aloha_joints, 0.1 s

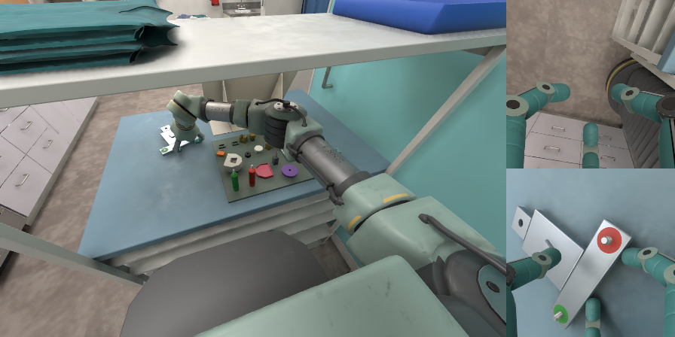R joints 87 2 -90 60 -135 71 23, 705 74 28, 53 22 -82, -76 -31 -57, 71, tips 0 -43 147, 38 23 146, -36 24 146. L joints 131 92 -102 111 -150 159 -92, 301 519 157, 0 0 -100, 72 -70 0, 50, tips 0 33 147, 29 -16 147, -29 -16 147. Torso joints 303. Base. Head -18 48. Camera 98 -22 466, 64 -20 -74, -30 -95 0
[2.285, 1.598, -1.788, 1.939, -2.610, 2.769, -1.598, 0.35, 0.000, 0.033, 0.147, 0.029, -0.016, 0.147, -0.029, -0.016, 0.147, 1.510, 0.031, -1.573, 1.043, -2.358, 1.242, 0.393, 0.50, 0.000, -0.043, 0.147, 0.038, 0.023, 0.146, -0.036, 0.024, 0.146, 0.303, 0.000, 0.000, 0.000, -0.306, 0.836]

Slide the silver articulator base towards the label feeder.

[2.284, 1.597, -1.790, 1.936, -2.606, 2.765, -1.595, 0.35, 0.000, 0.033, 0.147, 0.028, -0.016, 0.147, -0.028, -0.016, 0.147, 1.492, -0.071, -1.560, 0.866, -2.375, 1.174, 0.384, 0.49, 0.000, -0.043, 0.147, 0.037, 0.021, 0.146, -0.038, 0.021, 0.146, 0.303, 0.000, 0.000, 0.000, -0.305, 0.836]
